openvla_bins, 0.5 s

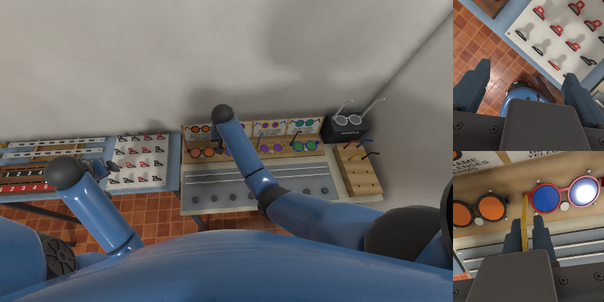R -14 -30 879, 0 39 92, 100 -6 3, 15. L -420 86 685, -22 17 96, 81 -51 28, 94. Base. Camera 856, 0 -47 -88

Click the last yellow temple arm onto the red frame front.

181 162 111 130 128 128 85 128 128 128 128 128 128 255 128 128 128
